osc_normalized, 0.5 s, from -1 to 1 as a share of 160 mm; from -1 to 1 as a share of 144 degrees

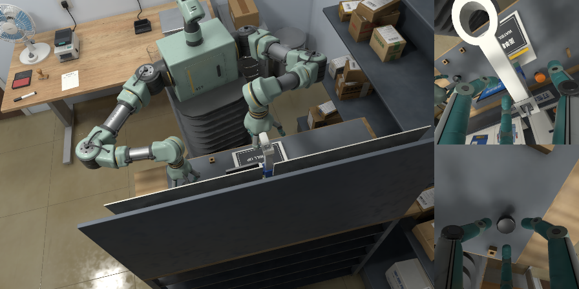R 376 -252 927, 0 0 -100, -38 -93 0, 58, tips 0 -37 146, 32 19 147, -32 18 146. L 481 38 1158, -3 1 -100, 20 98 0, 72, tips 0 82 146, 21 -12 147, -22 -13 147. Base. Camera 1103 -262 2137, -56 13 -82, 40 91 -12

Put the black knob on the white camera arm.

[0.012, 0.007, -0.150, 0.001, 0.000, 0.003, 0.37, 0.000, 0.046, 0.000, -0.044, -0.025, 0.000, 0.031, -0.015, -0.001, 0.081, 0.201, 0.203, -0.015, -0.018, -0.030, -0.03, 0.000, 0.008, -0.004, 0.000, 0.000, 0.000, 0.000, 0.000, 0.000, 0.000, 0.000, 0.000]
